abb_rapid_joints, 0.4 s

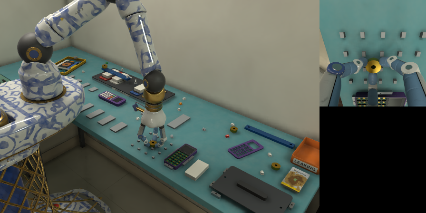R joints 36 50 -32 114 51 31 -73, 251 -367 818, 0 0 -100, 85 -53 0, 25, tips 0 -20 147, 19 11 147, -17 10 146. Torso joints 581. Base. Camera -449 -952 1516, 67 54 -51, 63 -77 2
MoveAbsJ [36.4,49.8,-31.6,114.1,50.6,31.1,-72.7], vmax, fine, tool0;
g_MoveTo 24.9;
Set_thumb [0.0,-19.6,147.0];
Set_index [19.1,11.5,146.8];
Set_middle [-16.8,9.9,145.8];
Set_torso [581.4];
Set_base [0.0,0.0,0.0];

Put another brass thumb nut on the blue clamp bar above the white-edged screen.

MoveAbsJ [36.1,49.2,-32.1,114.1,50.1,31.6,-72.3], vmax, fine, tool0;
g_MoveTo 9.8;
Set_thumb [0.0,-11.6,144.0];
Set_index [10.1,5.4,142.7];
Set_middle [-9.8,5.8,142.8];
Set_base [-0.2,0.1,0.0];
